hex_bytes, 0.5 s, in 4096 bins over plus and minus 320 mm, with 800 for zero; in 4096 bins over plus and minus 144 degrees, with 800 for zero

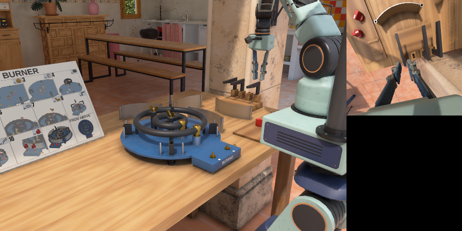R 395 304 1382, 2 100 2, -72 0 70, 22. Base. Camera 462, 0 34 94, 100 0 0

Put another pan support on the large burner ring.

80E7FB8E6800800800FFF800800800
